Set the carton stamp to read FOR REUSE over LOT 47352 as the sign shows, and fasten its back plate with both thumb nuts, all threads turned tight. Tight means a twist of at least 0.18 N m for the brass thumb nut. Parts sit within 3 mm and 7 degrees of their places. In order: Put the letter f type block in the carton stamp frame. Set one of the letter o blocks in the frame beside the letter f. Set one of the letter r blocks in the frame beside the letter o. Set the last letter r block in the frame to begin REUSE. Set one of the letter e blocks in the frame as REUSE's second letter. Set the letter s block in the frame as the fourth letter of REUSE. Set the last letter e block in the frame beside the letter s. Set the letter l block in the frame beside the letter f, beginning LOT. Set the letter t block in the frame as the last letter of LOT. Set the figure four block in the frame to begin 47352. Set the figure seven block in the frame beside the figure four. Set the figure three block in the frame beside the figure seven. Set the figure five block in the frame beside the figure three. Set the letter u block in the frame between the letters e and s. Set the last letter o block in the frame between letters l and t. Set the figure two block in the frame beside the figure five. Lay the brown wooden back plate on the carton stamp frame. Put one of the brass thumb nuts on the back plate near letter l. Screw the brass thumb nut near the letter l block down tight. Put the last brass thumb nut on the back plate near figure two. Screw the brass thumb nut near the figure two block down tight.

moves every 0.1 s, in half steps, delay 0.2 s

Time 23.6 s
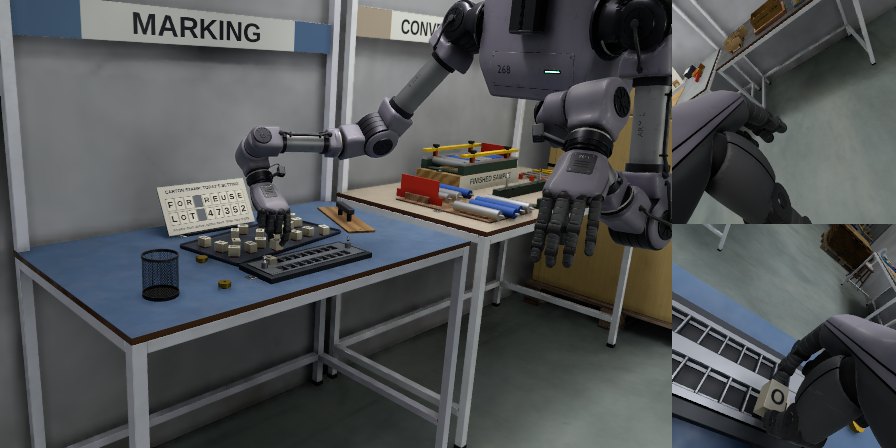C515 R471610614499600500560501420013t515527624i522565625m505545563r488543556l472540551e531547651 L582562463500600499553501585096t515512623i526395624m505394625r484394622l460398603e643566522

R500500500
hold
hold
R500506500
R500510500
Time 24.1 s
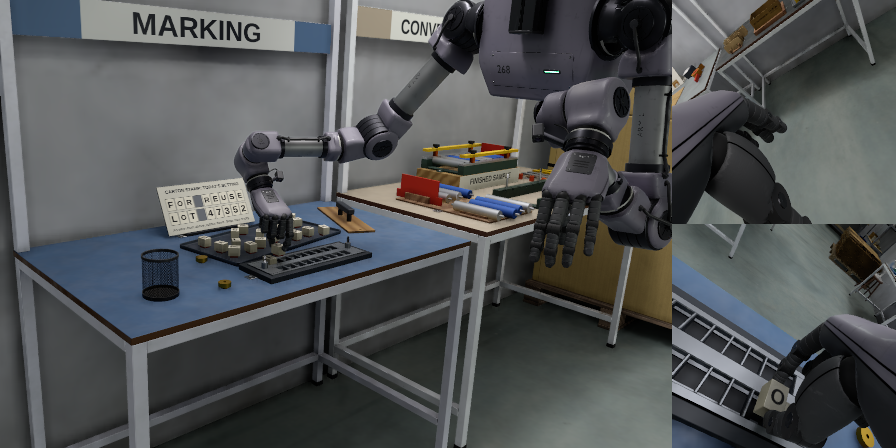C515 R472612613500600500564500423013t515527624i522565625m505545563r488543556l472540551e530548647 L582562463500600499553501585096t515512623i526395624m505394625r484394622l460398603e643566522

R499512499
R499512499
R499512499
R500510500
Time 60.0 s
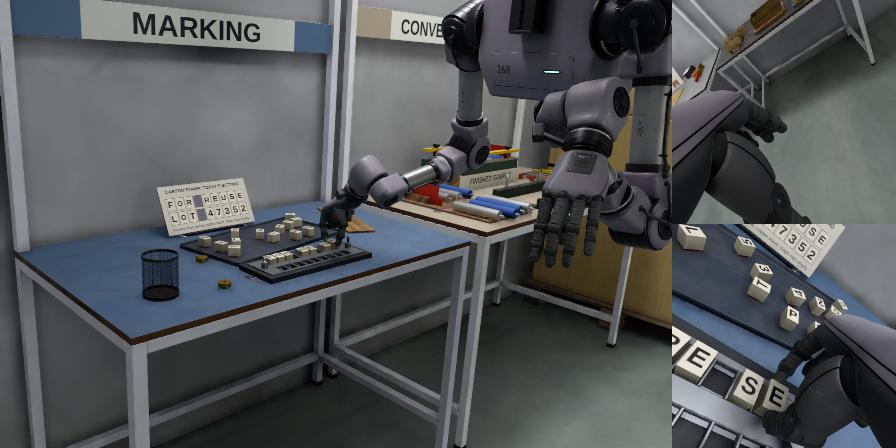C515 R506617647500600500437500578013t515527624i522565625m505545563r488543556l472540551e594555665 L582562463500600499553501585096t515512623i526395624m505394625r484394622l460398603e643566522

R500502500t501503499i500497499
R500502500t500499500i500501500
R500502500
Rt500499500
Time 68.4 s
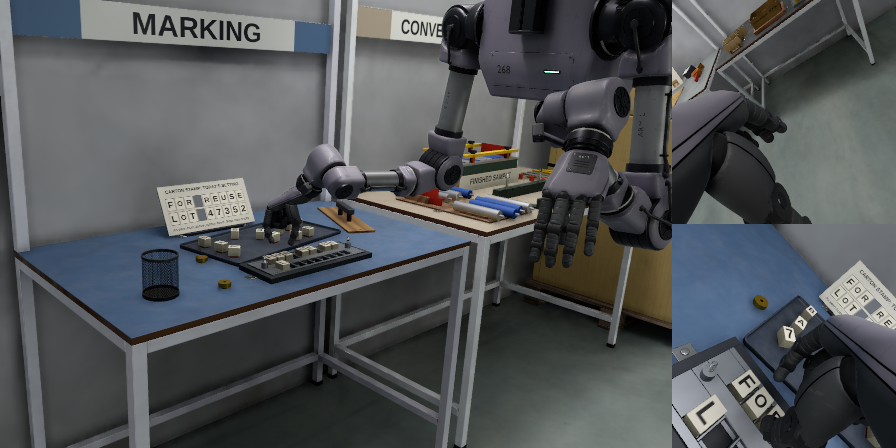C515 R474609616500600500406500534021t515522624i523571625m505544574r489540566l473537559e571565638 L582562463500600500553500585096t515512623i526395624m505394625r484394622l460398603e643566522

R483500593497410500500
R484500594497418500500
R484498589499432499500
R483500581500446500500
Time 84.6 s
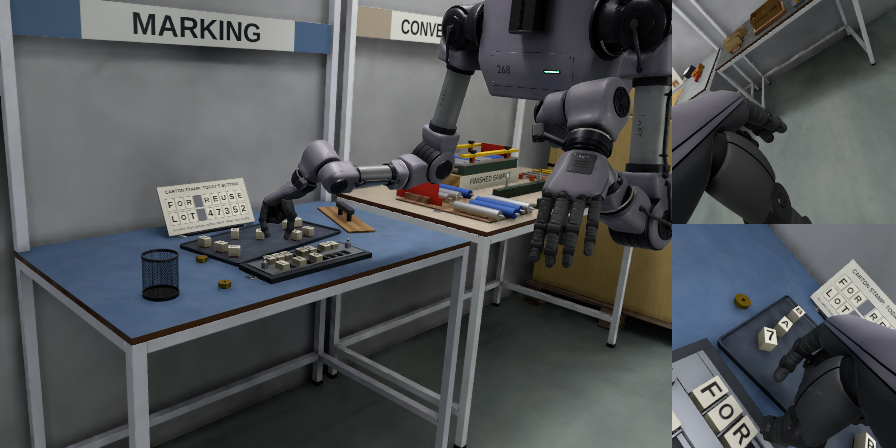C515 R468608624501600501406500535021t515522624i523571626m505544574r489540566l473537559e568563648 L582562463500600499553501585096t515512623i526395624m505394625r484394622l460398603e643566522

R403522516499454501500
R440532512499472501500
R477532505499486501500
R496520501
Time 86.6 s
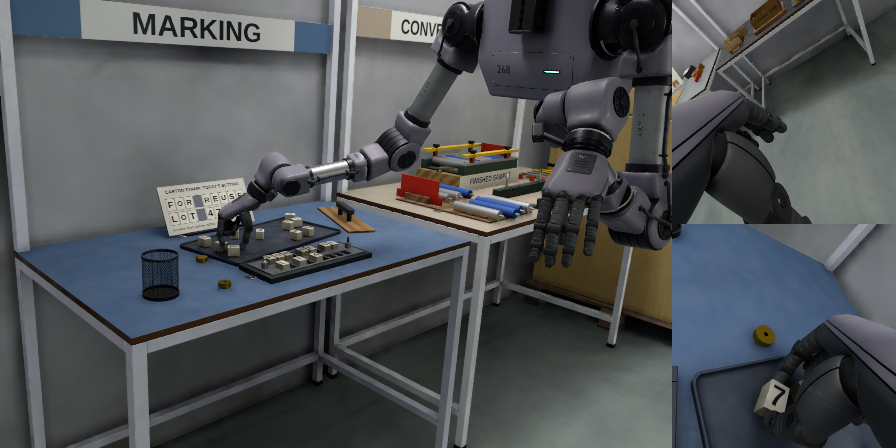C515 R443619628500600500400500491013t514527624i522566625m505544571r489540563l473538557e545556650 L582562463500600499553501585096t515512623i526395624m505394625r484394622l460398603e643566522

R501478499m500500497r500500497l500500498
R506458500500502500500
R531446498500514500500m500500497r500501497l500501498
R564444495500528500500
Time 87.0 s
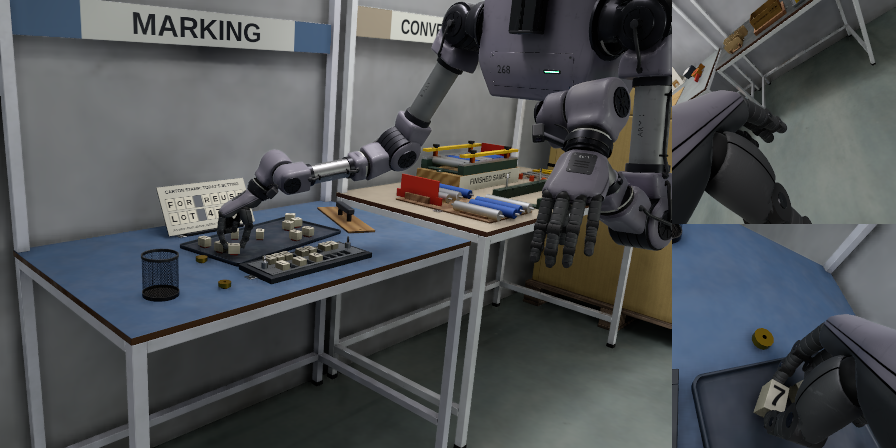C515 R444616627500600500400500492013t514527624i522566625m505544568r489540560l473538555e545556651 L582562463500600499553501585096t515512623i526395624m505394625r484394622l460398603e643566522

R594466492500542500500t503512497i499488496m500500497r500501498l500501498
R611484490500554500500m500500497r500501499l500501498
R614496490499562499500m500501498r500501499
R616500490499566499500r500501499l500501499
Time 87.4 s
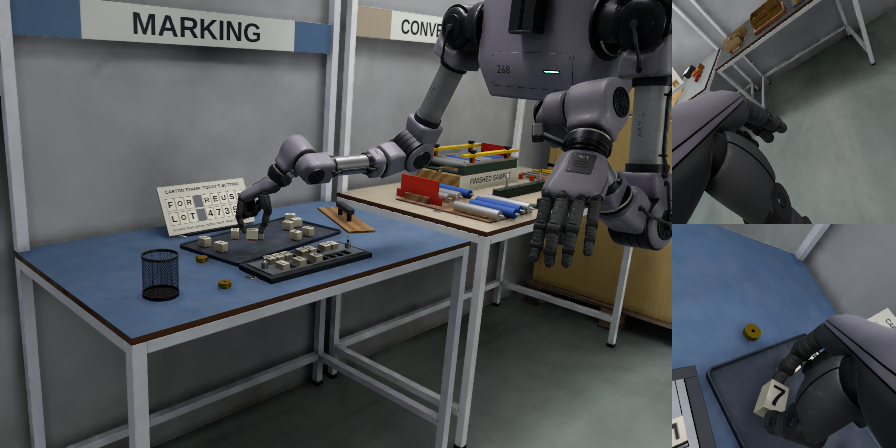C515 R458607627499600500401499515013t514527624i522566625m505544564r488541557l473539552e555557657 L582562463500600500553501585096t515512623i526395624m505394625r484394622l460398603e643566522

R615502491501564499500t504514496i499487496r500501499
R616504490501562499500i499486496
R612510488500556497500
R599520492500544497500
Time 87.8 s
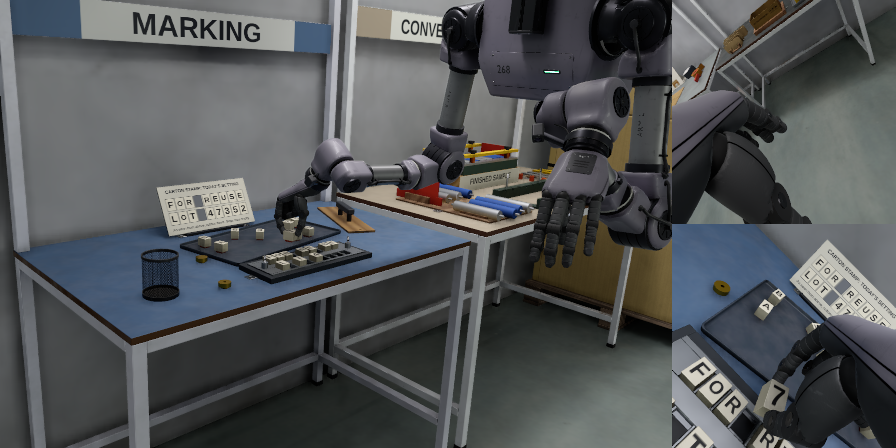C515 R482606625499600500418499558013t515527624i522566625m505545563r488543556l472540551e574563649 L582562463500600499553501585096t515512623i526395624m505394625r484394622l460398603e643566522

R567528495501528499500
R533532497501514499500
R510522499500506500500
hold
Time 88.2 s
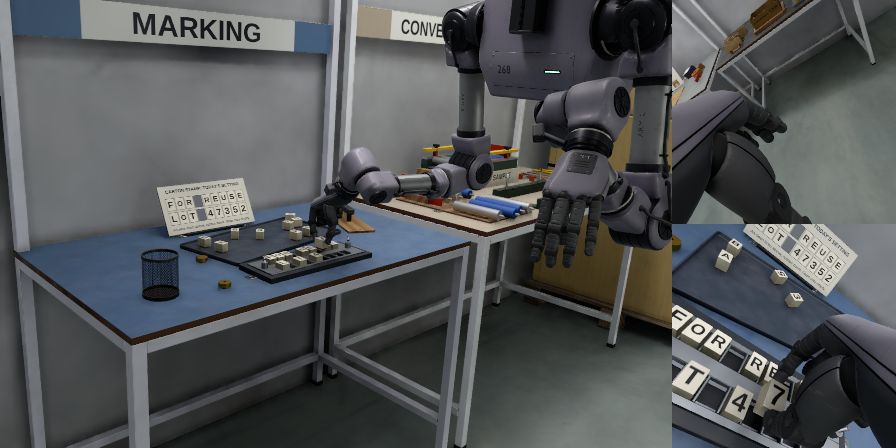C515 R500610624500600500437500578013t515527624i522566626m505545563r488543556l472540551e590564638 L582562463500600499553501585096t515512623i526395624m505394625r484394622l460398603e643566522

R501502499499500499500
hold
hold
hold
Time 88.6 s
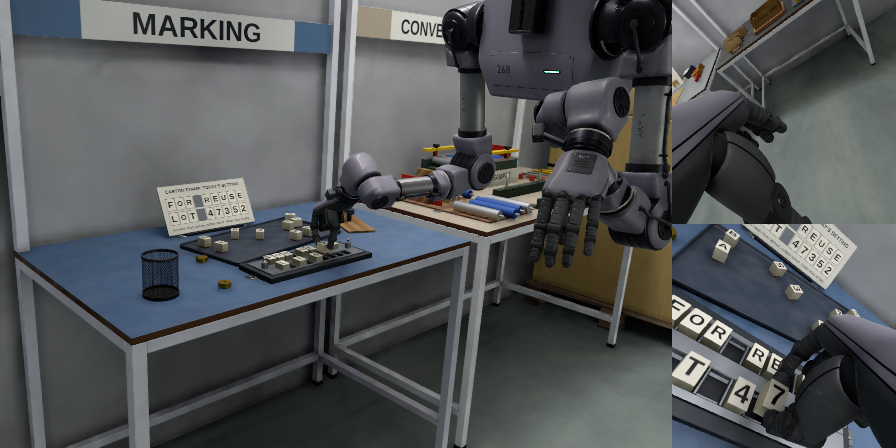C515 R501613624500600500439500579013t515527624i522566626m505545563r488543556l472540551e591564637 L582562463500600499553501585096t515512623i526395624m505394625r484394622l460398603e643566522

R499504501500496500500
R499510501501494501500
R501512501501494501500
R501512501500494500500
R500510500
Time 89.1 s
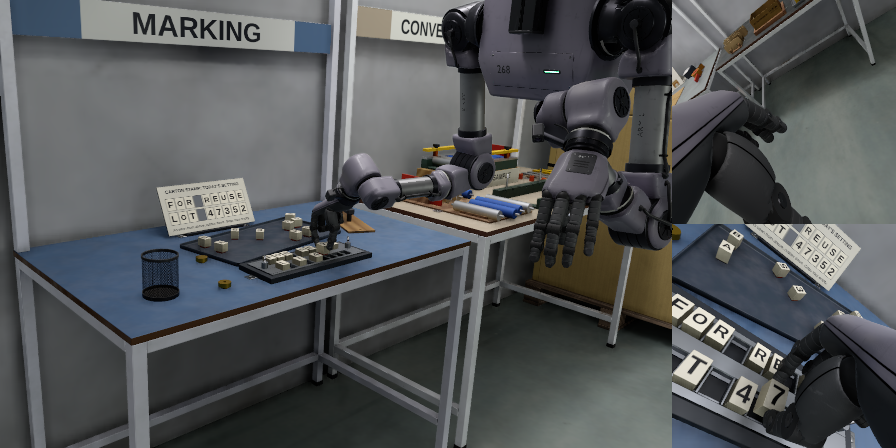C515 R501613624500600500437500578013t515527624i522566626m505545563r488543556l472540551e592564638 L582562463500600499553501585096t515512623i526395624m505394625r484394622l460398603e643566522

R500510500
R500512500
R500512500
R500508500
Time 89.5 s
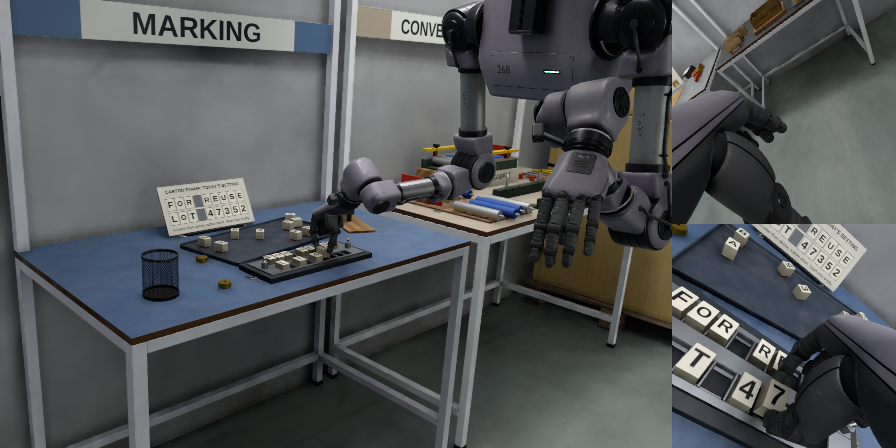C515 R501616624500600500435500576013t515527624i522566626m505545563r488543556l472540551e592564638 L582562463500600499553501585096t515512623i526395624m505394625r484394622l460398603e643566522

R500506500
R500506500
Rt502511498i499489497
R500502500t501504499i500496499
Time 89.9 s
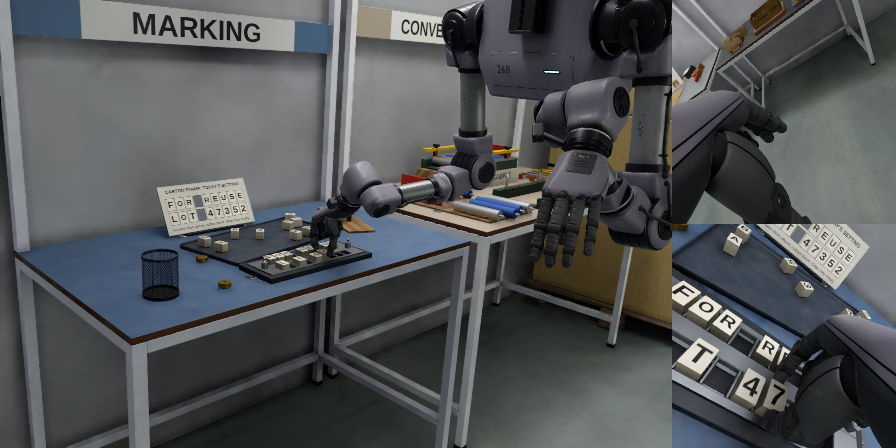C515 R501618624500600500435500576013t515527624i522566626m505545563r488543556l472540551e592564638 L582562463500600499553501585096t515512623i526395624m505394625r484394622l460398603e643566522

R500504500t500499500i500501500
hold
R500500500t500499500i500501500
hold
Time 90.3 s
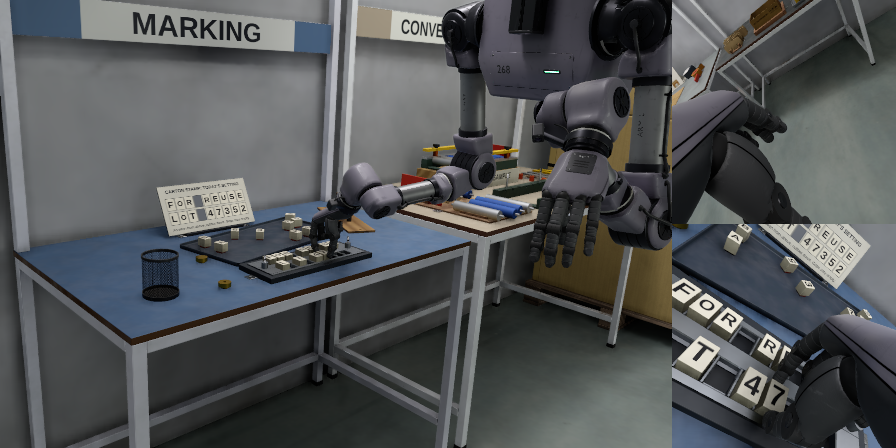C515 R501619624500600500435500576015t515526624i522567626m505545563r488543556l472540551e592564638 L582562463500600499553501585096t515512623i526395624m505394625r484394622l460398603e643566522

Rt500497500i500503500
Rt500497500
Rm500499502r500499502l500499501
R500496500i500501500m500499505r500499505l500499504
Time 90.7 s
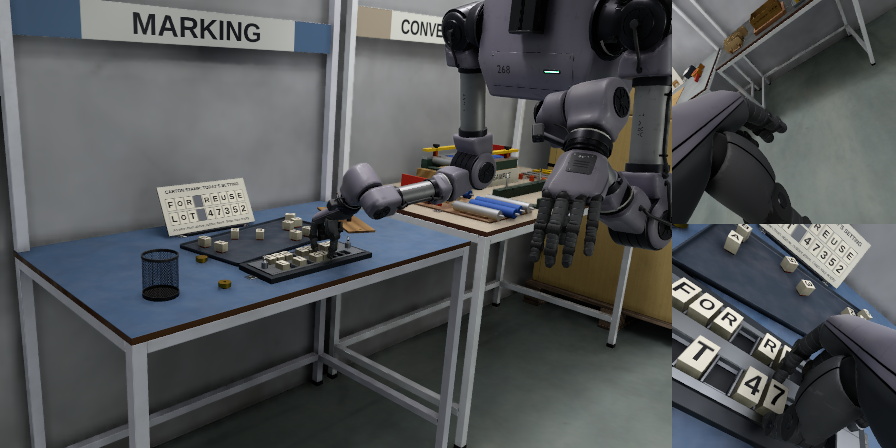C515 R501619624500600500435500576018t515524624i522569626m505545563r488543556l472540551e592564638 L582562463500600499553501585096t515512623i526395624m505394625r484394622l460398603e643566522

R499478501500502500500m500498507r500497506l501498505
R493458507500504500500m500499507r500498506l500498505
R468450530500512500500m500500506r500499505l500499504
R441454557500522500500l500500503
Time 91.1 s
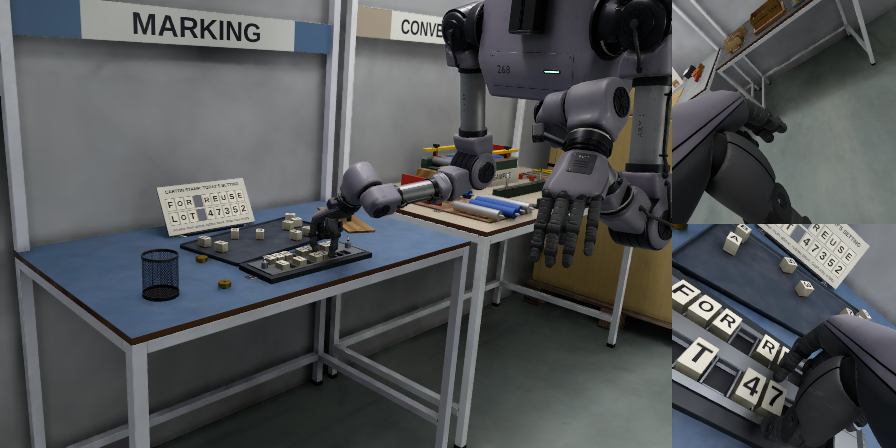C515 R501617624500600500435500576020t515522624i523571626m505543568r488541560l473538555e592564638 L582562463500600499553501585096t515512623i526395624m505394625r484394622l460398603e643566522

R421468576500530500500r500500502
R416486583501536499500
R416496583501540499500r500500501
R415498585500542500500
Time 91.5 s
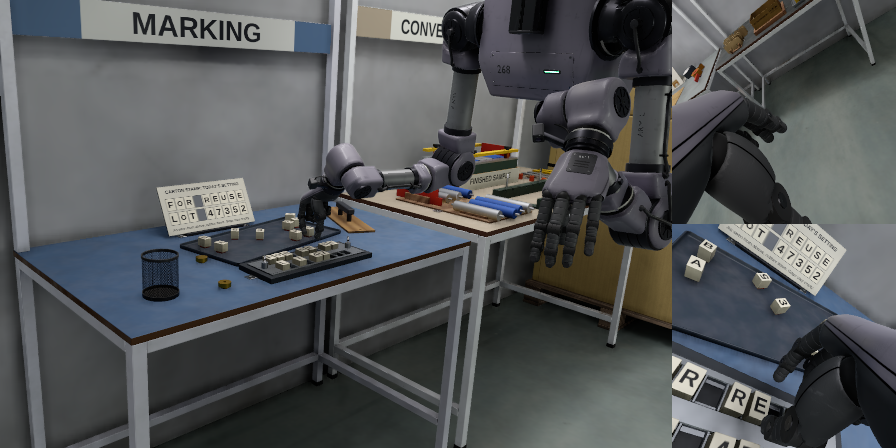C515 R490608634499600500447500585020t515522624i523571626m505543574r489540565l473537559e578563649 L582562463500600500553501585096t515512623i526395624m505394625r484394622l460398603e643566522

R413498586500540500500m500500501
R415500588501538501500
R421508579503532500500
R431518570500526500500
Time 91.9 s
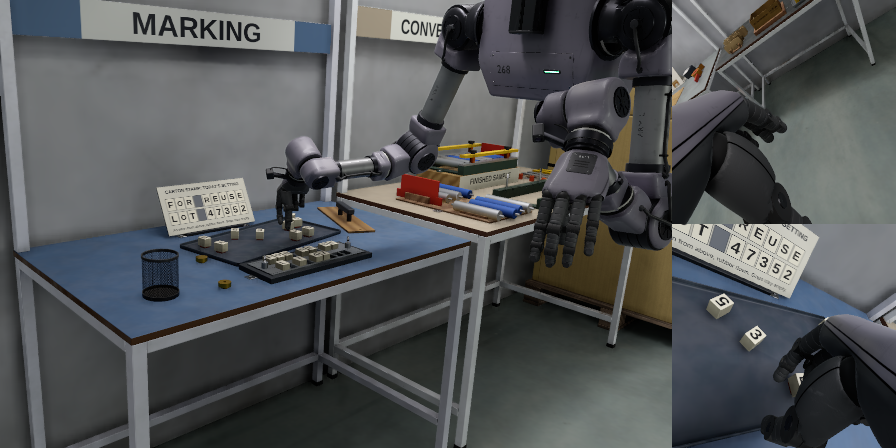C515 R472608652500600499474501597020t515522624i523571626m505543574r489540566l473538559e555557657 L582562463500600499553501585096t515512623i526395624m505394625r484394622l460398603e643566522

R453528546500518500500
R476534525501510501500
R494526503
hold
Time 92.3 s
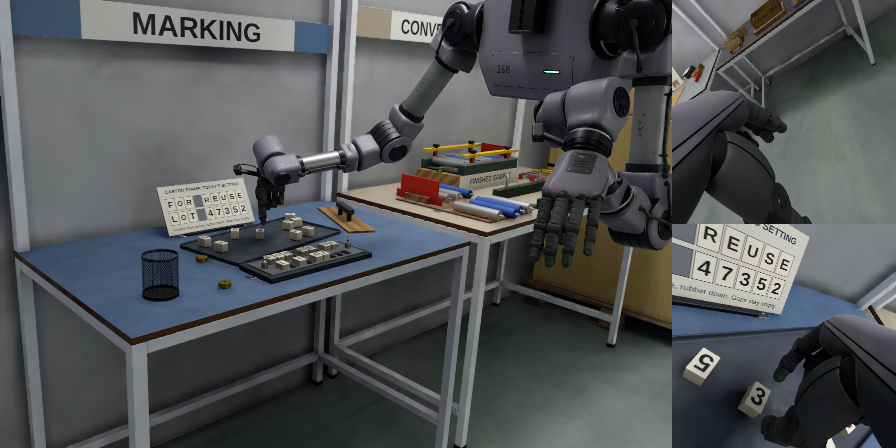C515 R457611667500600500494500600020t515522624i523571626m505543575r489540566l473538559e539551655 L582562463499600499553501585096t515512623i526395624m505394625r484394622l460398603e643566522

hold
hold
R500510503
R501518504
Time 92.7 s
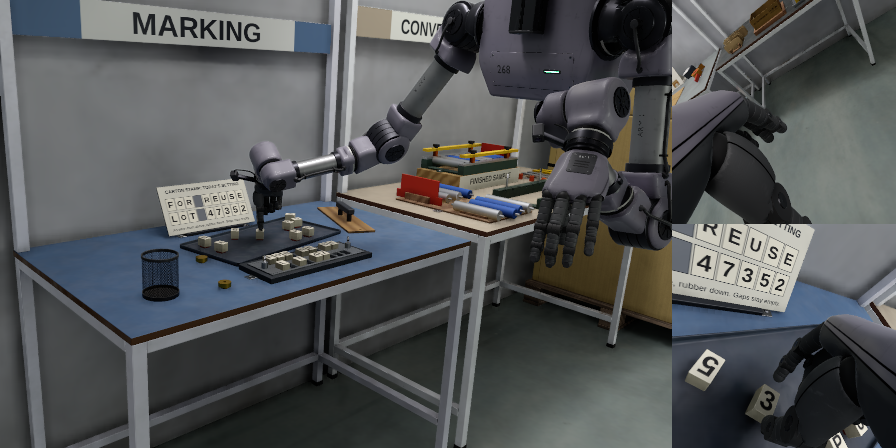C515 R456614668500600500496500600020t515522624i523571626m505543575r489540566l473538559e538552653 L582562463500600499553501585096t515512623i526395624m505394625r484394622l460398603e643566522

R501520504
R501518501t501502500i500497500
R500514500t500505500i499494500
R500508500
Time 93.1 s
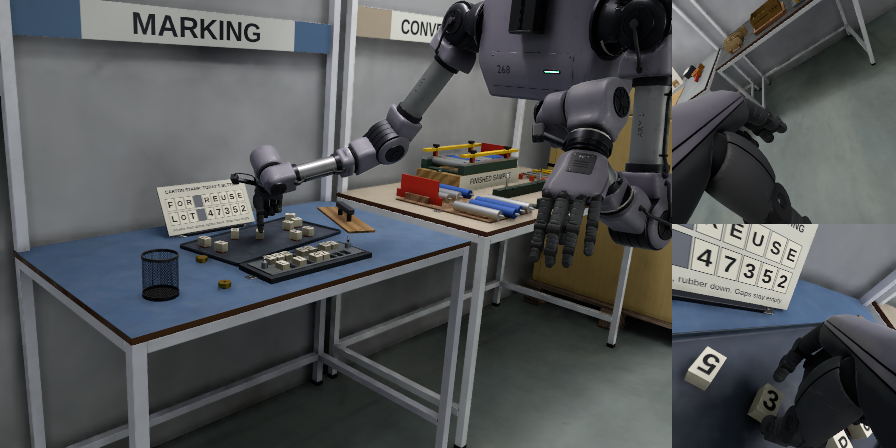C515 R456617668500600500496500600020t515522624i523571626m505543575r489540566l473538559e538552652 L582562463500600499553501585096t515512623i526395624m505394625r484394622l460398603e643566522

R500504500t500504500i500496500
Rt501503499i500496498m500500499
Rt501508498i499490497m500500497r500500498l500500499
R500502500t502513496i499486495r500500497l500500497
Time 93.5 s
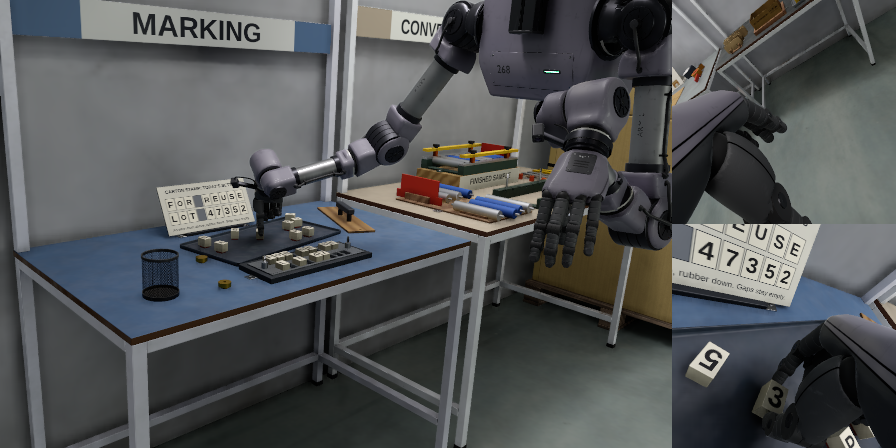C515 R456619668500600500495500600015t515525625i522567626m505543575r489540566l473538559e538552651 L582562463500600499553501585096t515512623i526395624m505394625r484394622l460398603e643566522

Rt502514497m500500497r500500497
Ri499487496m500500497r500500497l500500498
R500496500m500500497r500500497l500500498
R500476500m500500497r500500497l500500498
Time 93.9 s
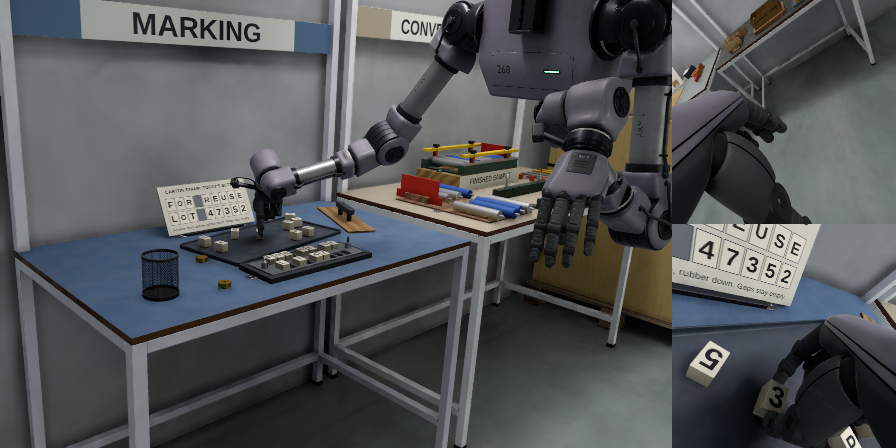C515 R456619668500600500495500600013t514526624i522565625m505543571r489540563l473538557e538552650 L582562463500600499553501585096t515512623i526395624m505394625r484394622l460398603e643566522

R504454496500498500500
R531442477500490500500m500500497r500501497l500501498
R558448454500480500500
R582468435500472497500m500500497r500501498l500501498
